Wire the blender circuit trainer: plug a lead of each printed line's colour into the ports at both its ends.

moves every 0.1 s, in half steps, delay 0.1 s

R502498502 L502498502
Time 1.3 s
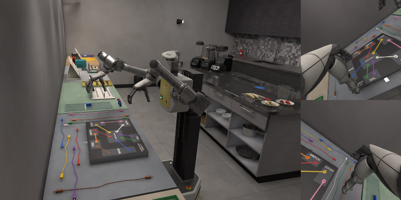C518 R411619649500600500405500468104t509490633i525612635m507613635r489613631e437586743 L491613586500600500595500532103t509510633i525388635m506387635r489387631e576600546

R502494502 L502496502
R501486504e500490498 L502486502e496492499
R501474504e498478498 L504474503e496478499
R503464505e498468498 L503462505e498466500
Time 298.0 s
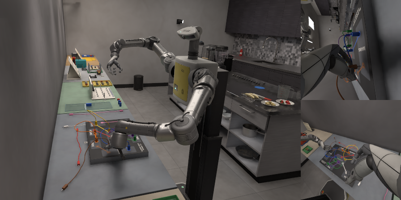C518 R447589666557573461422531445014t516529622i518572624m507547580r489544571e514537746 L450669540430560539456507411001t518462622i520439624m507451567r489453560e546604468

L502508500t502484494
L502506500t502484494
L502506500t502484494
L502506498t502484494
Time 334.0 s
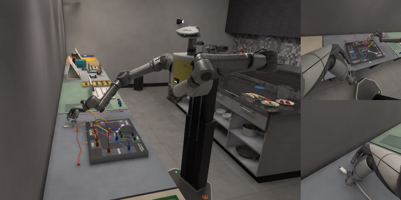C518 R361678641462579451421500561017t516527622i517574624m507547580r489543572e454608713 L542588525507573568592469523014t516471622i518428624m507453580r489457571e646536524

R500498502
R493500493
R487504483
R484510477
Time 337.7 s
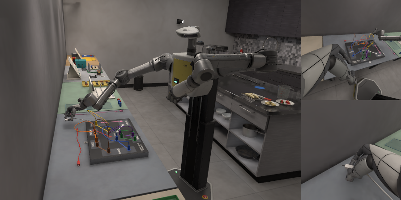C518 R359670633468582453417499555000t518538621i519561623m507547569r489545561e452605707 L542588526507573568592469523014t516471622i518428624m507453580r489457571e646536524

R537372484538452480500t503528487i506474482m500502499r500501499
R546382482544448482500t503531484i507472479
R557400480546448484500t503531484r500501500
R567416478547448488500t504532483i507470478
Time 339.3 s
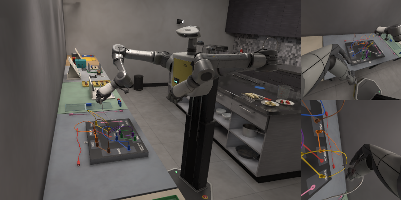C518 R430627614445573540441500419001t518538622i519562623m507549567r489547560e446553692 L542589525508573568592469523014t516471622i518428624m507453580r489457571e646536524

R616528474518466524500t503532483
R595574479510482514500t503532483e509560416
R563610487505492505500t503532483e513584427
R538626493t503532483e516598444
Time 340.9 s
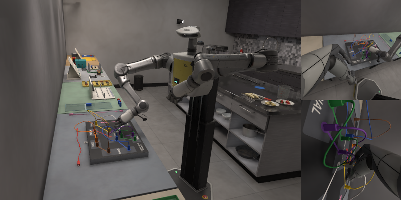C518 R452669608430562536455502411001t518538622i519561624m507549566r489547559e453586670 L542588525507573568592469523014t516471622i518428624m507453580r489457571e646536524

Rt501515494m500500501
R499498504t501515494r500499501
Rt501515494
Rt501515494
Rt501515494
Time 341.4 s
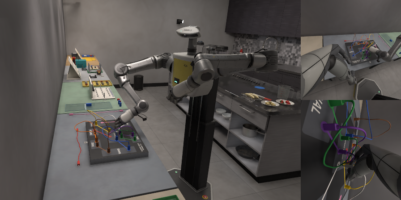C518 R452669609430562536455502411001t518538622i519561624m507549568r489546560e453585670 L542588525507573568592469523014t516471622i518428624m507453580r489457571e646536524

Rt501515494
R502502502502500500500t501515494
R504506503506500501500t501515494
R504508503506500499500t501515494
R502508502504500499500t501515494
R502508502t501515494
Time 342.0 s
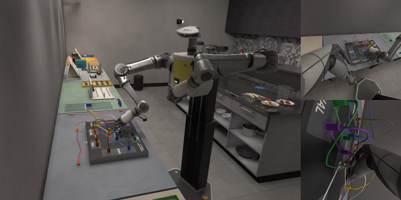C518 R452670609430561538455505411001t518538622i519561624m507549568r489546560e453586669 L542588525507573568592469523014t516471622i518428624m507453580r489457571e646536524

R502508502t501515494
R500506502t501515494
R500506502t501515494e503502492
R502504502t501515494e503502492
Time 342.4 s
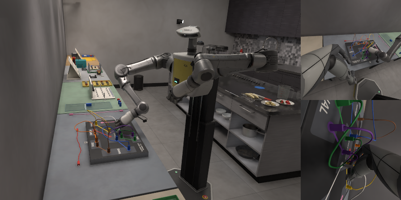C518 R452672609431561539455506411001t518538622i519561624m507549568r489546560e454587669 L542588525507573568592469523014t516471622i518428624m507453580r489457571e646536524

R502504502t501515494e503504494
Rt501515494e503504496
R501502504t501515494
Rt502519492i504481489
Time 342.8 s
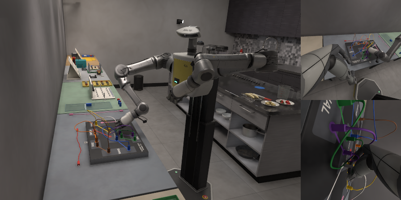C518 R452673608431561538455505411001t518538622i519561624m507549568r489546560e454588668 L542588525507573568592469523014t516471622i518428624m507453580r489457571e646536524

Rt501517493i503482490
Rt502521492i504479488
Rt502524489i505476485
Rt503528486i505473481
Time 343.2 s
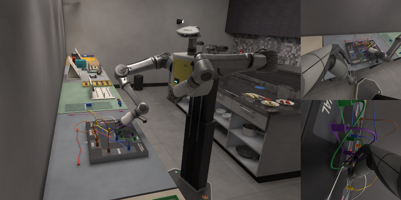C518 R452673608431561538455505411001t518538622i520562624m507549568r489546560e454588668 L542588525507573568592469523014t516471622i518428624m507453580r489457571e646536524

R499506506t504531484i506470478
R497512508t504533482i507469476
R497518508t504533482
R497518508t504533482
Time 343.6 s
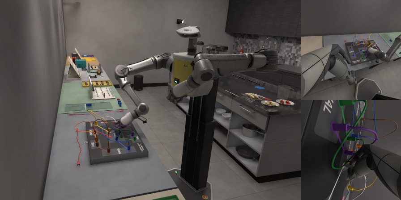C518 R452674609431561538455505411001t518538622i519562624m507549568r489546560e454588668 L542588525507573568592469523014t516471622i518428624m507453580r489457571e646536524

R496520509t504532483
R496522509t504532483
R496520509t504532483i507469477
Rt504532483
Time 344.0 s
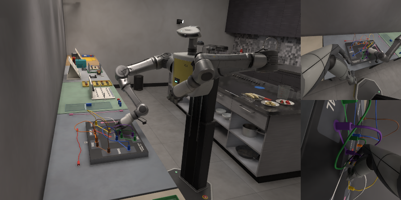C518 R452676609430561538455504411001t518538622i519562623m507549568r489546560e454590669 L543588526507573568592469523014t516471622i518428624m507453580r489457571e646535524

Rt504532483
Rt504532483
Rt504532483
R499510508t504532483
R501502506t504532483
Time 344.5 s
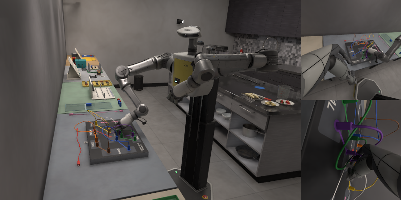C518 R452676609430561538455504411001t518538622i519562623m507549568r489546560e454590669 L543588525507573568592469523014t516471622i518428624m507453580r489457571e645536523

R501496506t504532483
R501494504t504532483
Rt504532483
R501502504t504532482e504500491
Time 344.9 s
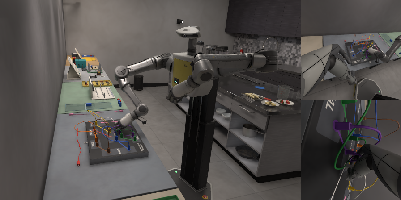C518 R452675609431561538455505411000t518539622i519562623m507549568r489546560e454590669 L542589525507573568592469523014t516471622i518428624m507453580r489457571e646536524

Rt504532482
Rt504532482
Rt504532482
Rt504532482
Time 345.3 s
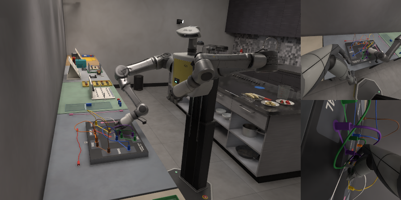C518 R452675609430561538455505411000t518539622i519562623m507549568r489546560e454589668 L542588525507573568592469523014t516471622i518428624m507453580r489457571e646536524

R500498502500500500500t504532482
Rt504532482
Rt504532482
Rt504532482
Rt504532482
R501500504t503529485i506472481m500500501r500500501
R501504504t501515493i503486491m500499505r500498505
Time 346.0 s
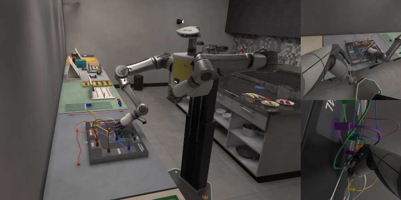C518 R452675609431561538455505411000t518539622i519562623m507549568r489546560e454589668 L542588525507573568592469523014t516471622i518428624m507453580r489457571e646536524

Rt499497499i499504499m500498511r500498508
Rt498491500i498511501m500499509r500500507
Rt498489501i496512502m500500507r500499506
Rt498491501i496511501m500500503r500499504
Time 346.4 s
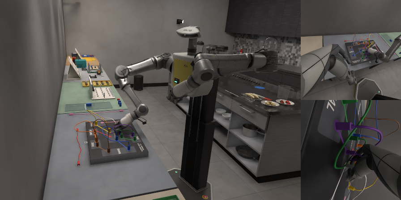C518 R452676609431561538455505411007t517534622i519568623m507547577r489545568e454589668 L542588525507573568592469523014t516471622i518428624m507453580r489457571e646536524

Rt499497500i497507500m500500502
hold
Rt500501500
R501500504i499499500
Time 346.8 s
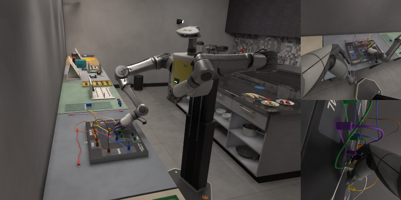C518 R452676609430561538455505411017t516528622i517577624m507547580r489544571e454590668 L542588525507573568592469523014t516471622i518428624m507453580r489457571e646536524

Ri499498500
Ri499497500
R509490497
R522474490i499498500
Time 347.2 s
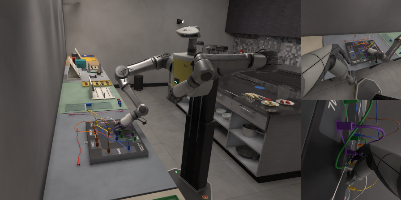C518 R452676609431561538455505411016t516529622i517575624m507547580r489544571e454590668 L542588525507573568592469523014t516471622i518428624m507453580r489457571e646536524

R535448484i499498500
R542420479i499498500e503460472
R540396479i499498499e498440475
R531380485i500499499e495428485
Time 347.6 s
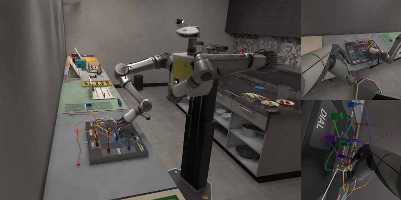C518 R459663605430561538456505411015t516529622i517573624m507547580r489544571e455585665 L542588525507573568592469523014t516471622i518428624m507453580r489457571e646536524

R519374493499498496500e486420508
R508376499492494486500e477414537 Le494500497
R499392506487488471500e470418576 Le494500497
R494410509482484456500e463428615
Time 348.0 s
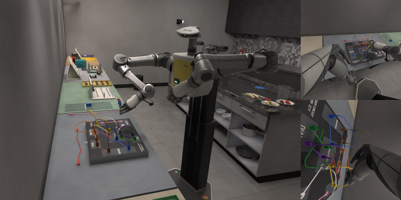C518 R463636603436570531461505408015t516529622i518572623m507547580r489544571e450565672 L542588525507573568592469523014t516471622i518428624m507453580r489457571e646536524

R492422509477480445500e469442639
R490430510478478441500
R486442512482476442500
R482456511484476442500
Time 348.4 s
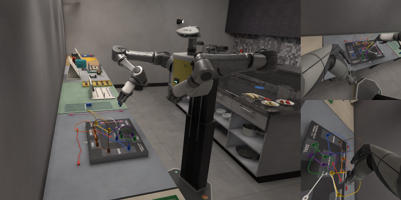C518 R462624604461591514475505403015t516529622i518572623m507547580r489544571e446556693 L542588526507573568592469523014t516471622i518428624m507453580r489457571e646536524

R478470510486478445500
R474484511489482447500
R471492513492484454500
R472496511493486458500
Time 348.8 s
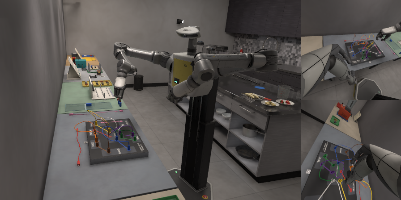C518 R459619605498600504492503400015t516529622i518572623m507547580r489544571e447550713 L542588525507573568592469523014t516471622i518428624m507453580r489457571e646536524

R476498510496488465500
R480498509497488469500
R480502511500488467500
R477506512500486464500
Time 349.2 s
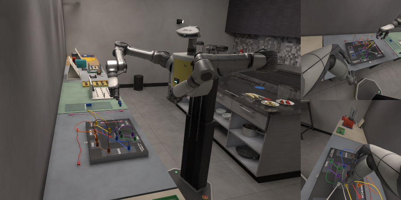C518 R455619606522597502502501400015t516529622i518572623m507547580r489544571e447548716 L542588525507573568592469523014t516471622i518428624m507453580r489457571e646536524

R476508512502482458500
R474514511504482456500
R478516508504482458500
R487516506504486466500
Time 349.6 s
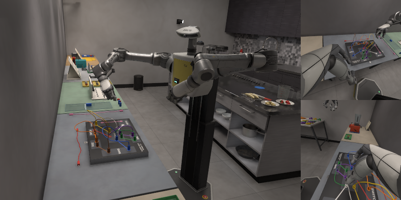C518 R451621608550586508515501401015t516529622i518572623m507547580r489544571e445560712 L542588525507573568592469523014t516471622i518428624m507453580r489457571e646536524

R495510505504490478500
hold
hold
hold
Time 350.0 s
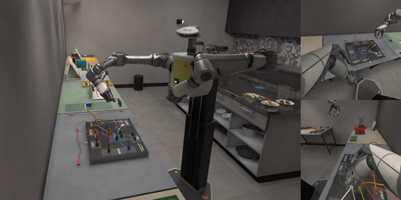C518 R450623609560579513521500402015t516529622i518572623m507547580r489544571e445568706 L542589525507573568592469523014t516471622i518428624m507453580r489457571e646536524

hold
hold
hold
R500500502
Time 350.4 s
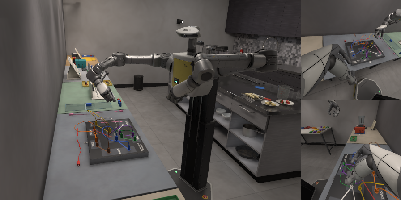C518 R450623609560579513521500402015t516529622i518572623m507547580r489544571e445568706 L542588525507573568592469523014t516471622i518428624m507453580r489457571e646536524

Re499498492
R501500504
hold
hold
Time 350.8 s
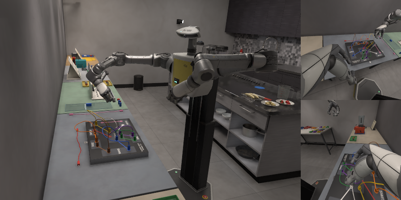C518 R450623609560579513521500402015t516529622i518572623m507547580r489544571e445567706 L542588525507573568592469523014t516471622i518428624m507453580r489457571e646536524

B500500499
B500500489
B501499473
B502498455
B502498444
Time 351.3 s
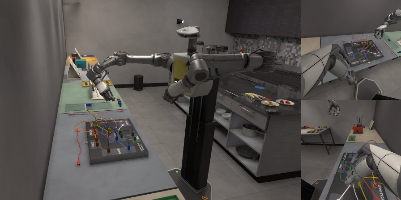C518 R447623616560579510516500401015t516529622i518572623m507547580r489544571e446567711 L535589528511573568593469518014t516471622i518428624m507453580r489457571e641536522

B502498440
B502498445
B502499456
B501500473
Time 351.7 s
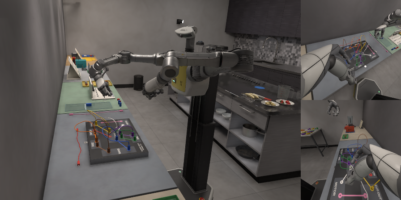C518 R439623642562579499499500400015t516529622i518572623m507547580r489544571e454567735 L511588540522573565595469503014t516471622i518428624m507453580r489457571e615536516

hold
hold
hold
hold
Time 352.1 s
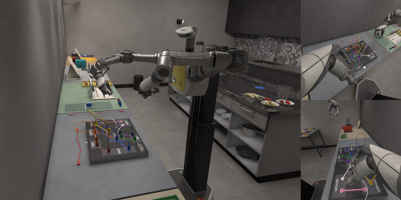C518 R439623646561579497496500400015t516529622i518572623m507547580r489544571e458567741 L508588542524573564595469500014t516471622i518428624m507453580r489457571e608536515

hold
hold
hold
hold
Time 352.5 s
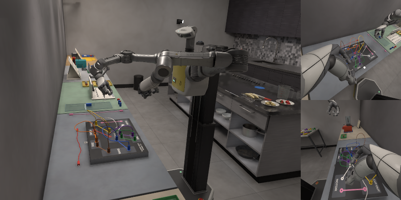C518 R438623646561579497496500400015t516529622i518572623m507547580r489544571e458567741 L507588542524573564595469500014t516471622i518428624m507453580r489457571e607536515

R493502517
R479508535
R462516554
R451526570
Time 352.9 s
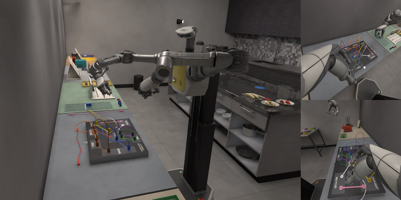C518 R435624650561579498496500400015t516529622i518572623m507547580r489544571e458568742 L508588542524573564595469500014t516471622i518428624m507453580r489457571e608536515

R445540579e500526498
R445554581e500530490
R453574569e496546477
R466592551e498556467
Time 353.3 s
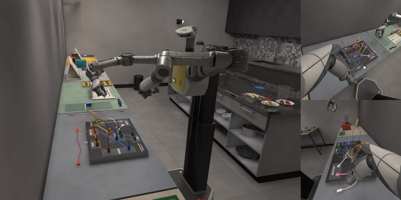C518 R423634666562579497496500400015t516529622i518572623m507547580r489544571e459574744 L507588542524573564595469500014t516471622i518428624m507453580r489457571e608536515

R480608531e500566457
R489612516e501566447
R499610508e500566441
R501598504e505560440
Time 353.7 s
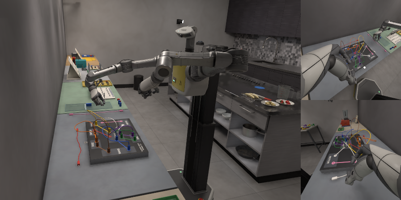C518 R419657672562578497496500400015t516529622i518572623m507547580r489544571e458586736 L507588542524573564595469500014t516471622i518428624m507453580r489457571e608536515

R502576502e506548442
R504554503e505534450
R504526503
R504508503
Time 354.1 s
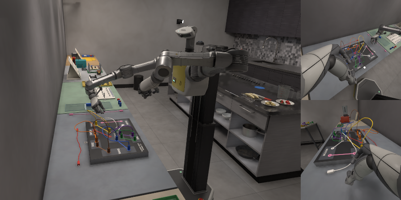C518 R418672672562579497496500400015t516529622i518572623m507547580r489544571e459596726 L507588542524573564595469500014t516471622i518428624m507453580r489457571e608536515

hold
hold
R504496501500502500500
hold
R506496503t500497500i500503500
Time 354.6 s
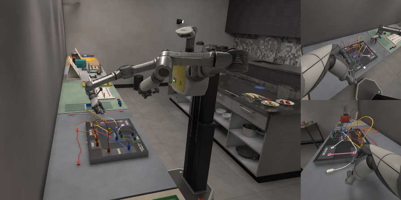C518 R418672672562579497495500400015t516529622i518572623m507547580r489544571e459597726 L507588542524573564595469500014t516471622i518428624m507453580r489457571e608536515

R511494504500504500500
R521494506500510502500
R533494508500518502500
R547500511498524500500
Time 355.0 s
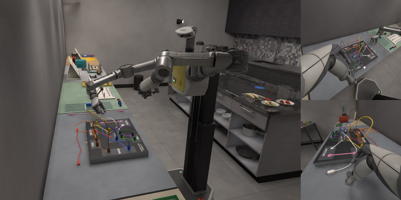C518 R420672672561579495492501400019t516526622i518575623m507547580r489544571e460596733 L507589542524573564595469500014t516471622i518428624m507453580r489457571e608536515

R561514513498530500500
R559524513498526500500e529494578
R545524508498514500500
R528520503
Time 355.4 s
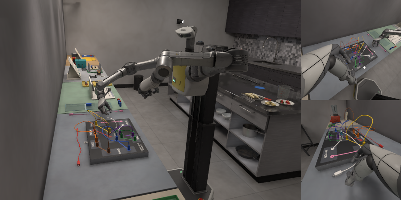C518 R431674674559579484474500403019t516526622i518575623m507547580r489544571e466594753 L508588542524573564595469500014t516471622i518428624m507453580r489457571e608536515

R518514501500502498500
R512508502
hold
hold
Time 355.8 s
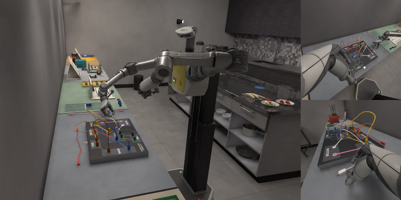C518 R435678674559579483472501404019t516526622i518575623m507547580r489544571e467595756 L507589542524573564595469500014t516471622i518428624m507453580r489457571e607536515

hold
hold
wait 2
R502496500
hold
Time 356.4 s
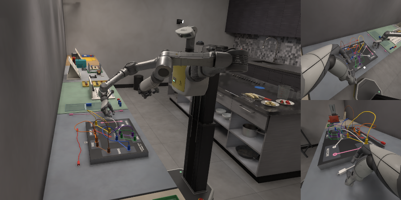C518 R435678674559579483472500404019t516526622i518575623m507547580r489544571e467595756 L507588542524573564595469500014t516471622i518428624m507453580r489457571e607536515

hold
hold
R514502499
R528504493
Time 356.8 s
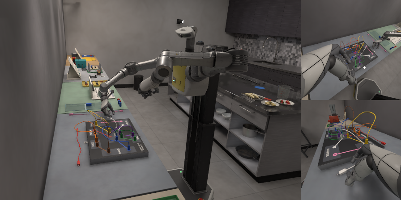C518 R435678674559579483472500404019t516526622i518575623m507547580r489544571e467595756 L507588542524573564595469500014t516471622i518428624m507453580r489457571e607536515

R536510492
R534518492
R527528495
R519532495
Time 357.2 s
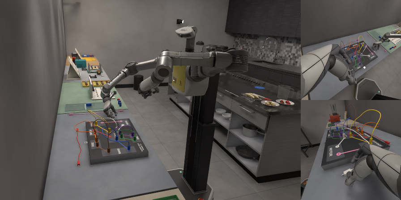C518 R441680672559579483472501404019t516526622i518575623m507547580r489544571e469595758 L507588542524573564595469500014t516471622i518428624m507453580r489457571e607536515

R511532498
R506526499e499516486
R504514503
hold
